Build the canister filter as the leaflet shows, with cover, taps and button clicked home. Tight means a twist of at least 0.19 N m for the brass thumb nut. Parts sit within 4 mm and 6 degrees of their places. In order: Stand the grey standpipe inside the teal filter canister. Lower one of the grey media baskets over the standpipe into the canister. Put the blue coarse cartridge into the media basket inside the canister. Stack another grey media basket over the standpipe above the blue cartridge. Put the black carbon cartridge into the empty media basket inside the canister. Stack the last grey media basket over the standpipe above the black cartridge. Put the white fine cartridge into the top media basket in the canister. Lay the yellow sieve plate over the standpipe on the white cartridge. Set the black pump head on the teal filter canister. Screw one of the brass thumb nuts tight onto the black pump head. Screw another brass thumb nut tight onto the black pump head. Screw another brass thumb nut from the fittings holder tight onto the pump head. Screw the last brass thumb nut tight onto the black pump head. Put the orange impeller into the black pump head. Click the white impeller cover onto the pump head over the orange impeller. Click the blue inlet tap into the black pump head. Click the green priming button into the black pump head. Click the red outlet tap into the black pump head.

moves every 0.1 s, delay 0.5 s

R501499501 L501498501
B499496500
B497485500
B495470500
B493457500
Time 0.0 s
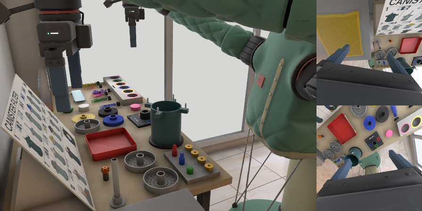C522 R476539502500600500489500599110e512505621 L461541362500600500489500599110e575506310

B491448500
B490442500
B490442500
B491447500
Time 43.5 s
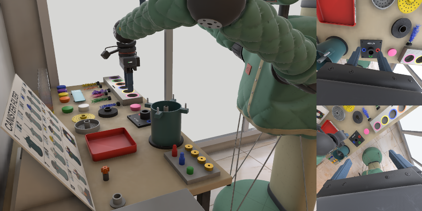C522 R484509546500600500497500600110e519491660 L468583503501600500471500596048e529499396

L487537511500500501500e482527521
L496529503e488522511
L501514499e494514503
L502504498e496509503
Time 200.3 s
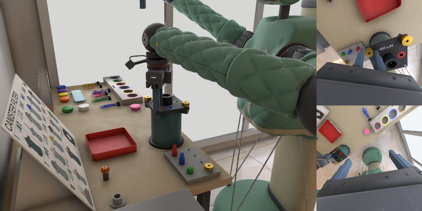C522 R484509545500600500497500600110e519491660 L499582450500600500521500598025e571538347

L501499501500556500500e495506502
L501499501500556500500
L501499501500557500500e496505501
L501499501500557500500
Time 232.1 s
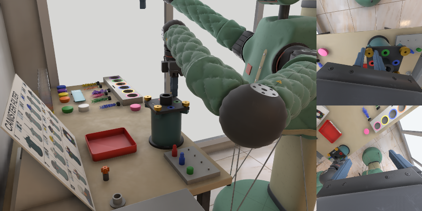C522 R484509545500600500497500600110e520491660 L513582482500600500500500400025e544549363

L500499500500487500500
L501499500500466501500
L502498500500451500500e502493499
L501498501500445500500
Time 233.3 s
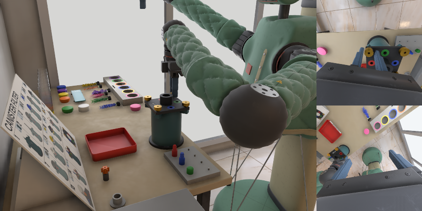C522 R484509545500600500497500600110e520491661 L513582482500600500513500401032e545548362

L501499501500444500500
L501499501500444500500
L501499501500443500500e501493500
L501498500500444500500
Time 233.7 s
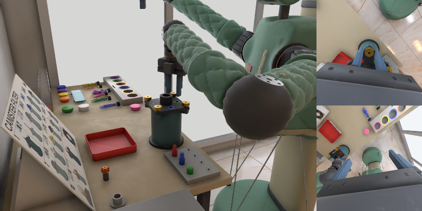C522 R484509545500600500497500600110e520491660 L513582482500600500588500452032e546544362

L501498500500444500500
L501499501500443500500e500493501
L501499501500444500500
L501498501500444500500e501491501
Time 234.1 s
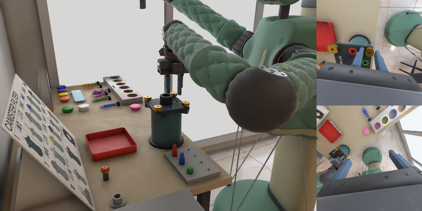C522 R484509545500600500497500600110e520491660 L513582482500600500594500533032e547540362

L501499500500443500500
L501498500500444500500
L501498501500444500500e501492500
L501498501500444500500
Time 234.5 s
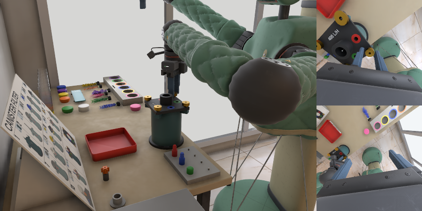C522 R484509545500600500497500600110e520491660 L513582482500600500538500592032e548536362

L501499501500446501500
L501499501500459501500e500496501
L500498500500474500500
L500498500500487500500
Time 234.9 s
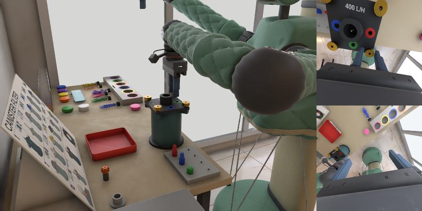C522 R484509545500600500497500600110e520491660 L513582482500600500457500590032e549532362

hold
hold
L502499501500508500490
L502499501500518500500
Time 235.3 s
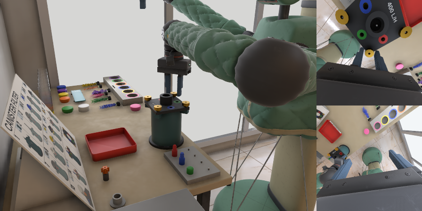C522 R484509545500600500497500600110e520491660 L513582482500600500408500538032e550528362

L501499501500535500500e497506500
L501499500500549500500
L501499500500556500500
L501499500500557500496e495514501
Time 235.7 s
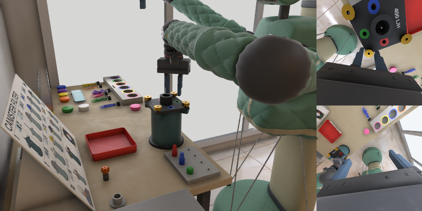C522 R484509545500600500497500600110e520491660 L513582482500600500404500527032e550528362

L501499500500556500500
L501499500500556500500e496511501
L501499500500557500500
L501499499500557500500
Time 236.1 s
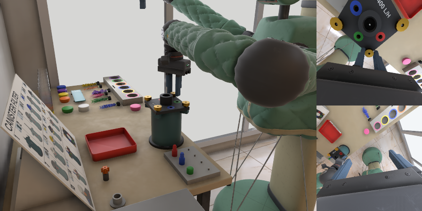C522 R484509545500600500497500600110e520491660 L513582482500600500426500568025e550530362

L501499499499557500500e495513501
L501499499499557500500
L501499499499557500500e496509501
L501499499500556500500
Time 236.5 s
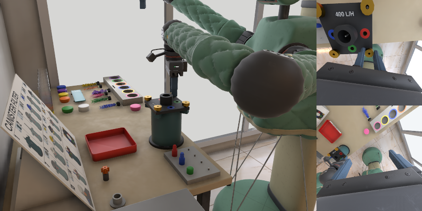C522 R484509545500600500497500600110e520491660 L513582482500600500501500600025e549534362

L500499499500556501500
L500499499500558501500e497511501
L500499499499557501500
L500499499499556501500
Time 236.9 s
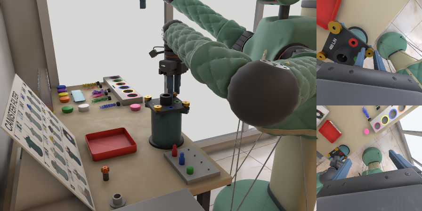C522 R484509545500600500497500600110e520491660 L513582482500600500575500566025e547539362

L500499499499556501500
L500499499500558500500e497510502
L500499499500557500500
L500499499500556501500
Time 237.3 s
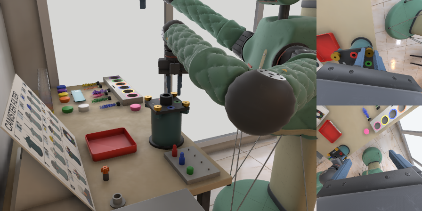C522 R484509545500600500497500600110e520491660 L513582482500600501600500499025e546542362

L500499499500556501500e497512502
L500499499500556501500
L500499499500557501500e498511501
L500499499500555500500
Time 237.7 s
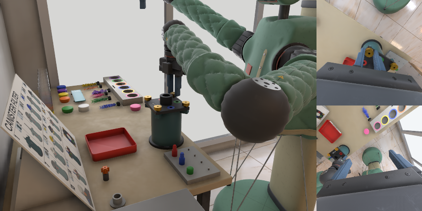C522 R484509545500600500497500600110e520491660 L513582482500600500558500418025e545546362

L500499499499541500500
L500499500499525500510
L500499500500505500507e500500500
L500499500500487501500
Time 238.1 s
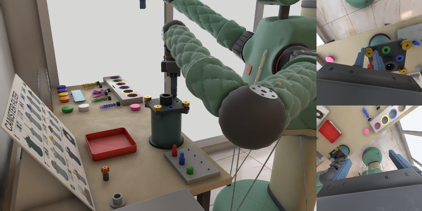C522 R484509545500600500497500600110e520491660 L513582482500600500490500400025e544551363

L500499499500468501500
L501498500500454500500
L502498501500448500500e500494501
L501498501500448500500
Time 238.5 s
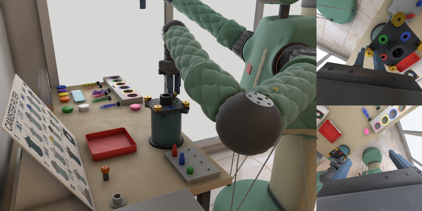C522 R484509545500600500497500600110e519490661 L513582482500600500427500432025e543554363

L501498501500447500500e501494499
L501499500500446500500
L501498500500447500500e502492499
L501499500500447500500
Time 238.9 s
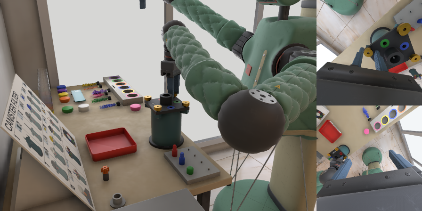C522 R484509545500600500497500600110e520491660 L513582482500600500460500408032e544551363

L501499501500446500500
L501499501500447500500e500492502
L501499501500448500500
L501498500500447500500
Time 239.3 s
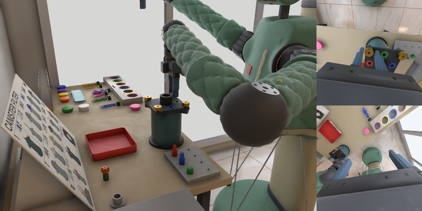C522 R484509545500600500497500600110e520491660 L513582482500600500526500404032e545548362

L501499500500447500500
L501498500500447500500e501492501
L501498501500447500500
L501498501500447500500
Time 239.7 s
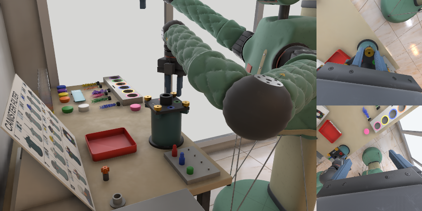C522 R484509545500600500497500600110e520491660 L513582482500600500587500451032e546544362

L501499501500448500500e500495501
L501499500500448500500
L501499500500447500500e502491500
L501498501500446500500
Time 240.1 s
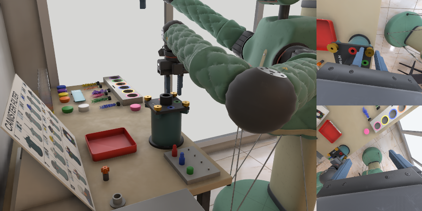C522 R484509545500600500497500600110e520491660 L513582482500600500594500535032e547540362

L501498501500447500500
L501499501500447500500
L501499500500447500500e501492502
L501498500500449500500
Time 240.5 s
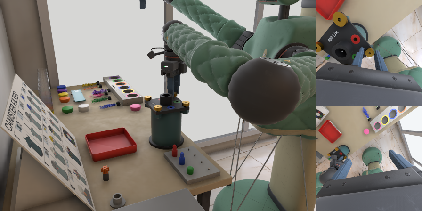C522 R484509545500600500497500600110e520491660 L513582482500600500551500586032e548537362

L501498501500461501500
L501499501500475501500
L501499501500488500500
hold
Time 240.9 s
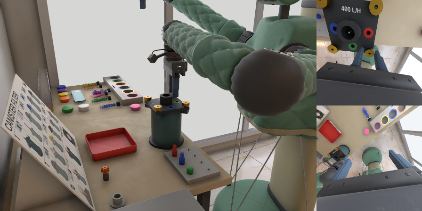C522 R484509545500600500497500600110e520491660 L513582482500600500466500594032e549533362

hold
L501498500500500500484
hold
hold
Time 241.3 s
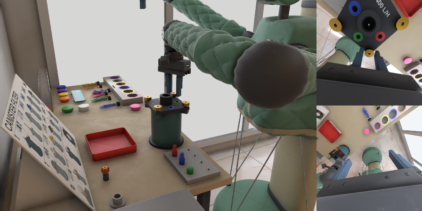C522 R484509545500600500497500600110e520491660 L513582482500600500420500560032e550530362

hold
L501499500500502500500
L501499500500508500500
L501499500500517500500
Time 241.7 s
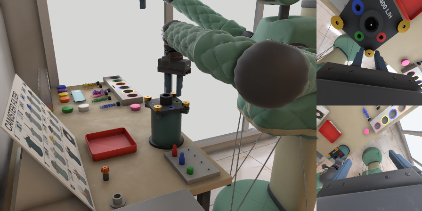C522 R484509545500600500497500600110e520491660 L513582482500600500418500557030e550530362

L501499500500533500500e497506501
L501499500500548500500
L501499500500555500500
L501499500500557500500e495512501
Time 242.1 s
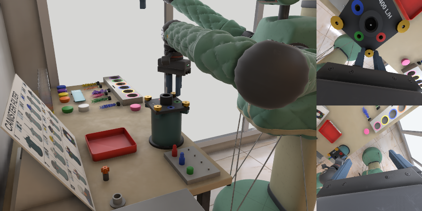C522 R484509545500600500497500600110e520491660 L513582482500600500419500559025e550530362

L501499500500557500500
L501499500500556500500
L501499499500556500500e497512500
L501499499500557500500
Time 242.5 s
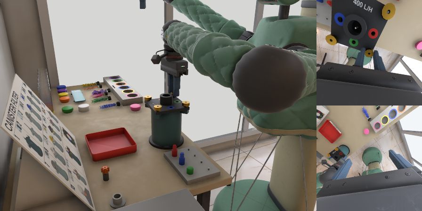C522 R484509545500600500497500600110e520491660 L513582482500600500460500592025e549532362

L501499499500555500500
L501500499500557500500e497511500
L500499499500557500500
L500500499500557500500
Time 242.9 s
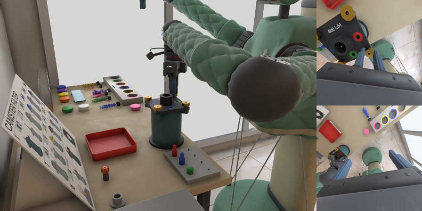C522 R484509545500600500497500600110e520491661 L513582482500600500542500591025e548536362

L500500499500556501500e497512501
L500500499500557501500
L500500498499557501500
L500500498499555501500e497509502
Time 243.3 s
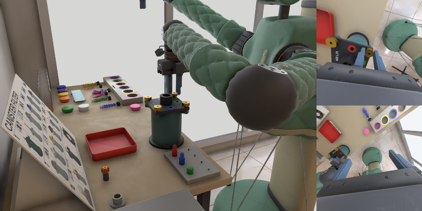C522 R484509545500600500497500600110e520491660 L513582482500600500595500532025e547540362

L500500499499555500500
L500499499500556500500
L500499499500557500500e497513501
L500499499500553501500
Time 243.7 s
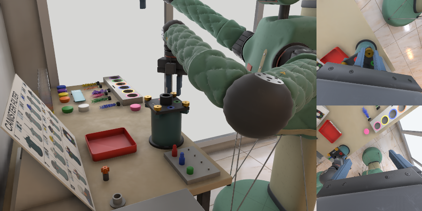C522 R484509545500600500497500600110e519491660 L514582482500600500587500451025e546544362

L500499499500541501500
L500499499500527500500
L501499499499520500500e498504501
L501499499499519501500
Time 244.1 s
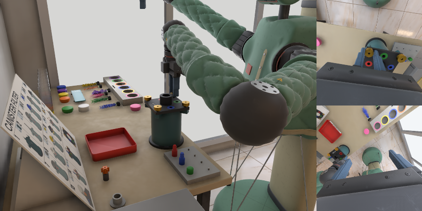C522 R484509545500600500497500600110e519491660 L513582482500600500524500403025e545548363

L500499499500518501500
L500499499500517500500
L501499499500512500500
hold
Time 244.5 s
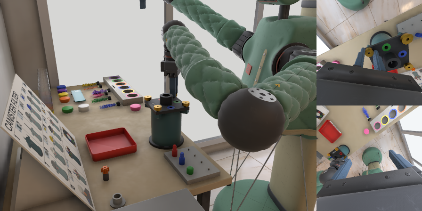C522 R484509545500600500497500600110e520491660 L513582482500600500474500403025e544551363

hold
L501499500500500500500
hold
hold
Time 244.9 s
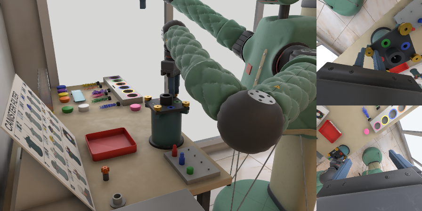C522 R484509545500600500497500600110e519491661 L513582482500600500450500413025e544552363

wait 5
L501499500500500500510
hold
hold
L501491500
L500478500
L496467495499496501500
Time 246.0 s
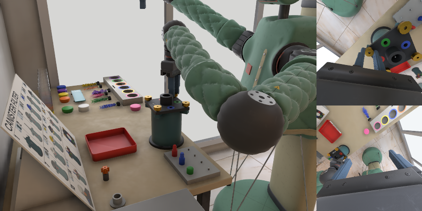C522 R484509545500600500497500600110e519491661 L514582482500600500447500415025e544553363

L491462488499491501503
L484470477500483500500e517477490
L476483465500475500500e528478482
L470498455500469500500e531493479
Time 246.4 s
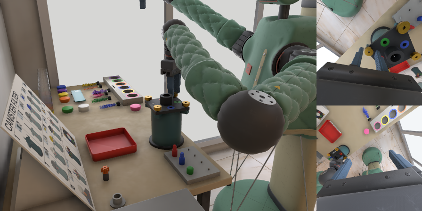C522 R484509545500600500497500600110e520491661 L513580482500600500447501415035e544552363

L466511452500465500500e527508481
L463518449500463500500e525513483
L464520450500463500500e521515486
L465520451499463501500e517514489
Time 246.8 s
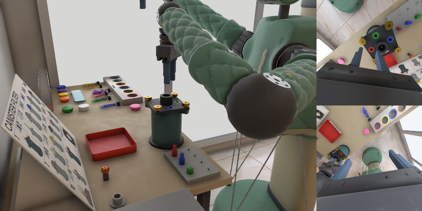C522 R484509545500600500497500600110e520491660 L508567474500600500464500407038e547544361

L465521450499462501500e514510492
L465520451499462501500
L465520451500463501500
L464523451500463500500
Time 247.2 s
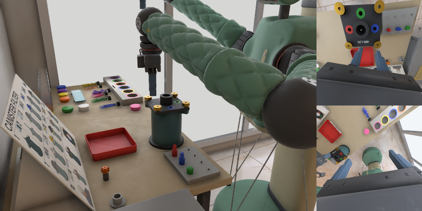C522 R484509545500600500497500600110e520491661 L493572454501600500514500401038e560544352

L465525453499463500500
L471532460499468501500e497511501
L479540471499477501500e499512500
L488538484499487501500
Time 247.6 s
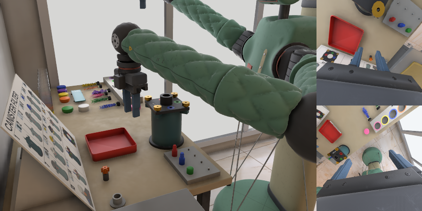C522 R484509545500600500497500600110e520491661 L477582432500600500565500424038e568548348

L495533494499494500500
L499518500
L500507501500500501500
hold
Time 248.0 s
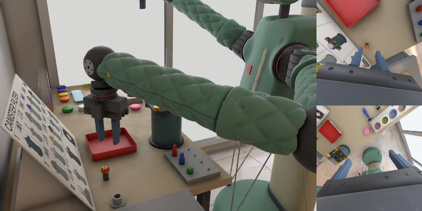C522 R484509545500600500497500600110e520490661 L465592414501600500592500460038e571552346

hold
L501498502
hold
hold
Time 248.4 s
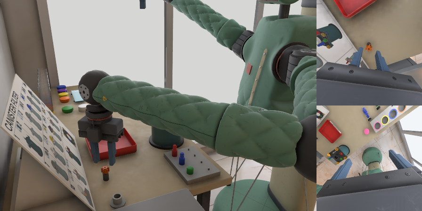C522 R484509545500600500497500600110e520490661 L461606409501600500596499472038e571556346

L501498502
hold
L501498502
hold
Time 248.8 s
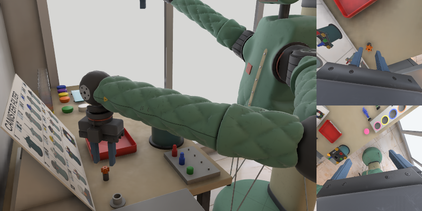C522 R484509545500600500497500600110e520490661 L461607410500600500596500472038e571557346

hold
L501504501
L501510501
L500513501500501500500
L500511501
L500506501
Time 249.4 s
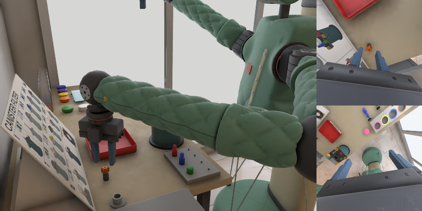C522 R484509545500600500497500600110e520490661 L461607410500600500596500472038e571557346

hold
hold
L501498501500500500478
hold
